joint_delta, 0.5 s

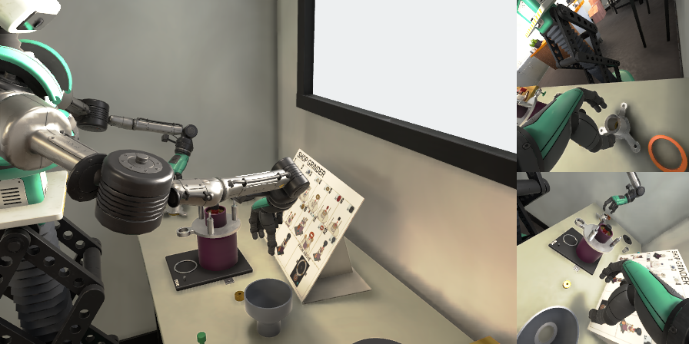R joints 61 51 -73 79 109 -65 -75, 483 -209 171, 0 0 -100, 0 100 0, 64, tips 15 7 124, 24 86 126, 6 86 125, -10 40 66, -21 39 59. L joints 36 51 -43 64 87 -103 -138, 371 391 88, 0 -1 -100, 76 65 0, 53, tips 15 -13 124, 24 -81 125, 6 -81 125, -10 -40 66, -21 -39 59. Torso joints 369. Base. Camera 172 -972 651, 34 87 -35, 93 -37 -2

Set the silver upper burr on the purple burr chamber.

R500500500501499501501501t500500500i500500500m500500500r500500500l500500500 L502463487438476525465501t500500500i500500500m500500500r500500500l500500500 B500500500
